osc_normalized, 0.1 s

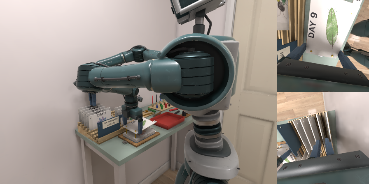R 588 -201 164, -1 -1 -100, 90 -44 0, 17. L 321 -137 71, 2 -11 -99, -88 48 -7, 104. Base. Camera 62 627 452, 27 -93 -23, -96 -28 -1

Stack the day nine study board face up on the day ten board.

[0.000, 0.000, -0.028, 0.000, 0.000, 0.000, 0.69, 0.000, -0.001, -0.039, 0.033, 0.006, -0.002, -0.74, 0.000, 0.000, 0.000]
